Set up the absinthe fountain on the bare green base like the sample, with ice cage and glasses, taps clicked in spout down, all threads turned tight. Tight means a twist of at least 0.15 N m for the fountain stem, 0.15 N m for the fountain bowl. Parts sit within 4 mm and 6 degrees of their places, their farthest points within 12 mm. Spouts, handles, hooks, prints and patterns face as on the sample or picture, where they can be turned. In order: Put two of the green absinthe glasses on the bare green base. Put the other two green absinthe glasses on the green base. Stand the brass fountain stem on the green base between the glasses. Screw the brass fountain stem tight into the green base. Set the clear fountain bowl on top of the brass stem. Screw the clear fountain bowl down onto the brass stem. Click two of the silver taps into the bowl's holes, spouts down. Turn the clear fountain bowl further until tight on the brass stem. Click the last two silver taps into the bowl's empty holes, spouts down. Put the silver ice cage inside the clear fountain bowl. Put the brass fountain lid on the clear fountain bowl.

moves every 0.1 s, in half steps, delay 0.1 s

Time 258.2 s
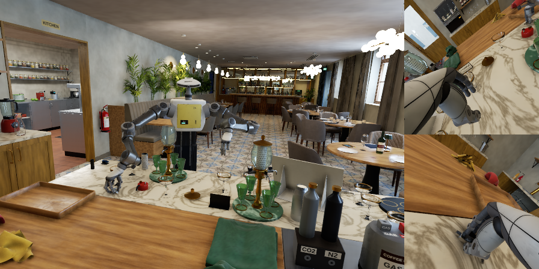C512 R367671604499600500425500434021t515527634i525557635m507572635r489543571e363591703 L547622672500600501524499597042t514478634i526420635m506420635r489456571e615588758

Rt501511498i498493498m499494498r500500498
Rt501519495i498491496m499492496
Rt501518496r500500497
Rt501519496i498491497m500491497r500500497
Rt501518495r500500497
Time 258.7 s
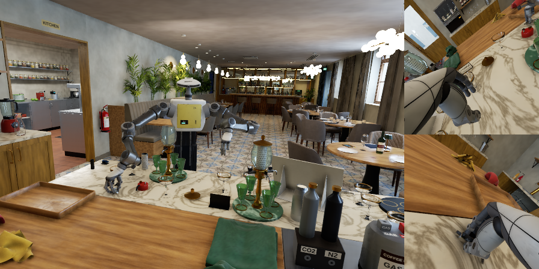C512 R367671604499600500425500434019t515527634i526555635m507571635r489543568e363591703 L547622672500600501524499597042t514478634i526420635m506420635r489456571e615588758

Rt501518495r500500497
Rt501518495r500501497
R496490506t501518495r500501497
R489484511500504500500t501518495r500501497
R480486514500514500500t501518495r500501497
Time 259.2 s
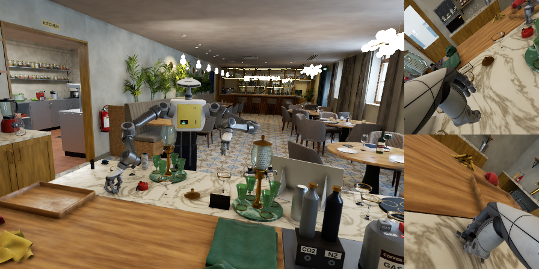C512 R366671604499600500425500434019t515528634i526555636m507571635r489544564e362590703 L547622672500600501524499597042t514478634i526420635m506420635r489456571e615588758

R473492519500524500500t501518495
R470496522500532500500t501518495r500501499
R468498523500536500500t501518495r500502499
R470498522500538500500t501518495e513502490
R470498522500538500500t501518495
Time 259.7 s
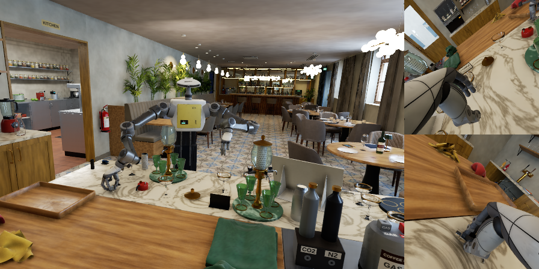C512 R359669609500600500411500454019t515528634i526555636m507571635r489546560e361591704 L547622672500600501524499597042t514478634i526420635m506420635r489456571e615588758

R468496523500538500500t501518495
R469496525502538499500t501518495
R470496522503536501500t501518495
R472498522501536502500t501518495
R470498522500538500500t501518495
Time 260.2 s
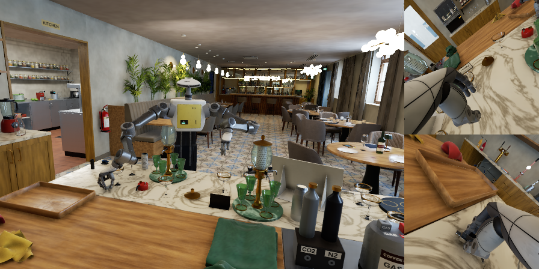C512 R350669614501600500401501488019t515528634i526555636m507571635r489547560e363591703 L547622672500600500524500597042t514478634i526420635m506420635r489456571e615588758

R468496523500538500500t501518495
R470496522501538502500t501518495
R473496524501536502500t501518495
R472496522500528500500t501518495
R474500521500520500500t501518495
